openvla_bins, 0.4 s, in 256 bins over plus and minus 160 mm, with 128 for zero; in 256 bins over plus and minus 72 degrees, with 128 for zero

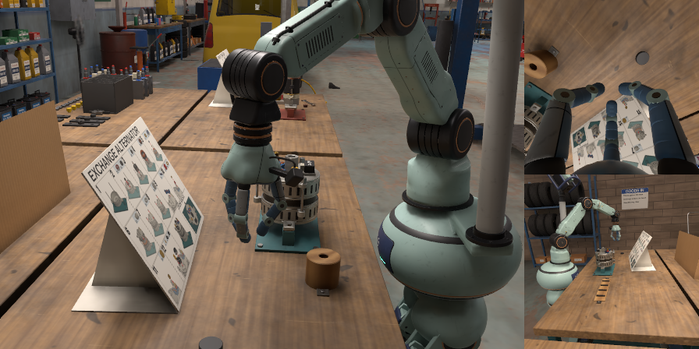R -21 90 830, -4 94 33, -96 5 -26, 24, tips 0 -20 146, 18 10 146, -17 10 146. Base. Camera 536, 3 -95 -32

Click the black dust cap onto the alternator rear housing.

128 128 128 128 128 128 43 128 128 128 128 128 128 128 128 128 128 141 128
